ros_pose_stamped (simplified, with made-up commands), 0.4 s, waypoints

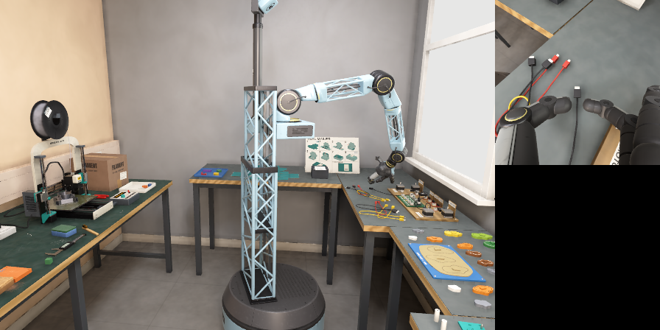R 714 155 56, -13 62 -78, 97 24 4, 18, tips 0 -22 158, 30 121 160, 0 19 160, -30 125 157. Base. Camera -506 -1774 635, 19 96 -21, 98 -19 0
pose: {position: {x: 0.7137, y: 0.1548, z: 0.0561}, orientation: {x: -0.575, y: -0.747, z: -0.218, w: 0.253}}
gripper: {position: 0.0176}
thumb: {thumb_x: 0.0000, thumb_y: -0.0217, thumb_z: 0.1579}
index: {index_x: 0.0303, index_y: 0.1213, index_z: 0.1601}
middle: {middle_x: 0.0000, middle_y: 0.0192, middle_z: 0.1601}
ring: {ring_x: -0.0303, ring_y: 0.1246, ring_z: 0.1567}
base: {forward: 0.0000, left: 0.0000, turn_left: 0.000}

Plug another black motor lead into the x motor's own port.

pose: {position: {x: 0.7142, y: 0.1530, z: 0.0379}, orientation: {x: -0.570, y: -0.716, z: -0.300, w: 0.270}}
gripper: {position: 0.0175}
thumb: {thumb_x: 0.0000, thumb_y: -0.0213, thumb_z: 0.1577}
index: {index_x: 0.0303, index_y: 0.1250, index_z: 0.1564}
middle: {middle_x: 0.0000, middle_y: 0.0195, middle_z: 0.1603}
ring: {ring_x: -0.0303, ring_y: 0.1249, ring_z: 0.1565}
base: {forward: 0.0001, left: 0.0000, turn_left: 0.000}
